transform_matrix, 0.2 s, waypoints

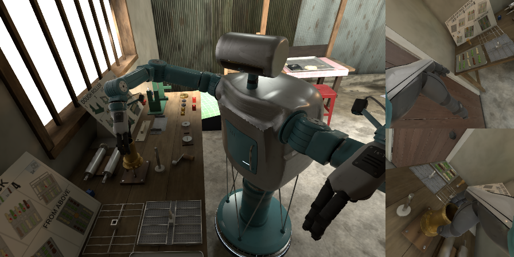R 581 -160 154, 0 -1 -100, 39 92 -1, 57, tips 15 11 124, 22 83 126, 4 83 126. L 328 440 306, 0 0 -100, -100 0 0, 96, tips 15 12 123, 21 -106 124, 4 -106 125. Base. Camera 631 523 642, -36 -74 -56, -88 47 -6
right matrix: -0.922 0.387 -0.002 0.581 0.387 0.922 -0.006 -0.160 0.000 -0.006 -1.000 0.154; gripper: 0.057; thumb: 0.015 0.011 0.124; index: 0.022 0.083 0.126; middle: 0.004 0.083 0.126
left matrix: 0.000 -1.000 0.000 0.328 -1.000 0.000 0.001 0.440 -0.001 0.000 -1.000 0.306; gripper: 0.096; thumb: 0.015 0.012 0.123; index: 0.021 -0.106 0.124; middle: 0.004 -0.106 0.125
base: 0.000 0.000 0.000

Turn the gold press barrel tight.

right matrix: -0.997 -0.083 0.000 0.581 -0.083 0.997 -0.006 -0.159 0.000 -0.006 -1.000 0.153; gripper: 0.056
left matrix: 0.000 -1.000 0.000 0.328 -1.000 0.000 0.000 0.440 0.000 0.000 -1.000 0.306
